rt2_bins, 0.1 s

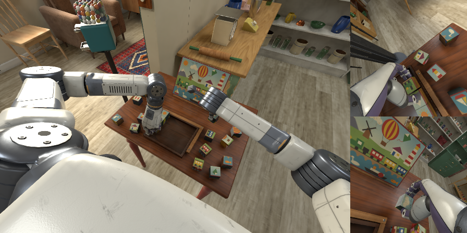R 553 98 83, 0 0 -100, 98 -18 1, 33, tips 15 22 124, 24 70 125, 6 71 125, -10 40 60, -21 40 54. L 385 320 50, 36 1 -93, 93 2 36, 48, tips 15 -16 124, 24 -78 125, 6 -78 125, -10 -40 64, -21 -39 59. Camera 112 39 629, 50 31 -81, 53 -85 0

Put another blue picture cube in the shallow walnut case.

0 124 135 131 128 128 150 205 128 128 128 128 128 128 128 128 128 128 128 128 128 128 128 127 128 131 128 129 128 128 128 128 128 128 128 128 128 128 128 128 128 128 128 128 128
